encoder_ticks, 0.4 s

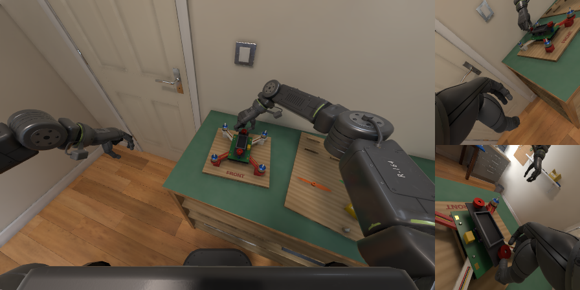R joints 83 25 -94 51 127 -73 -83, 602 -117 97, 0 1 -100, -19 98 1, 19, tips 14 18 90, 14 61 91, 5 37 62, -8 33 56, -18 33 50. L joints 119 92 -120 126 85 -53 7, 429 318 172, 0 0 -100, -87 50 0, 32, tips 13 -17 104, 20 -62 105, 5 -62 105, -8 -34 55, -18 -32 50. Torso joints 755. Base. Head 0 50. Camera 131 2 561, 64 0 -77, 0 -100 0
2996,2333,982,2628,3492,1212,1101,19,14,18,90,14,61,91,5,37,62,-8,33,56,-18,33,50,3403,3090,686,3486,3012,1446,2122,32,13,-17,104,20,-62,105,5,-62,105,-8,-34,55,-18,-32,50,755,0,0,2048,2049,2616

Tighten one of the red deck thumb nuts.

2996,2330,981,2626,3490,1210,1100,15,15,22,90,15,57,91,5,37,62,-8,33,56,-18,33,49,3403,3090,685,3485,3013,1446,2122,32,13,-17,104,20,-61,105,5,-62,105,-8,-34,56,-18,-32,49,755,0,0,2048,2049,2616
